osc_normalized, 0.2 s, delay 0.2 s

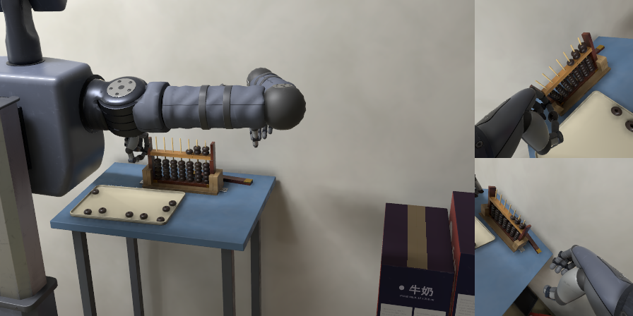R 497 -380 1077, 0 0 -100, 95 30 0, 33, tips 15 23 125, 21 71 125, 4 71 126, -12 72 122, -28 73 109. L 491 -15 971, -1 1 -100, -99 12 1, 8, tips 18 -31 106, 18 -64 107, 7 -44 63, -9 -41 57, -21 -41 52. Camera -1049 -842 1707, 87 29 -39, 31 -95 -2

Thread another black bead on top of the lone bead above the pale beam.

[0.000, 0.000, 0.000, 0.000, 0.000, 0.000, 0.31, 0.000, 0.000, 0.000, 0.000, 0.000, 0.000, 0.000, 0.000, 0.000, 0.000, 0.000, 0.000, 0.000, 0.000, 0.000, 0.166, -0.204, 0.125, 0.000, 0.000, 0.000, 1.00, 0.000, 0.000, 0.000, 0.000, 0.000, 0.000, 0.000, 0.000, 0.000, 0.003, -0.010, -0.005, 0.000, 0.000, 0.000]
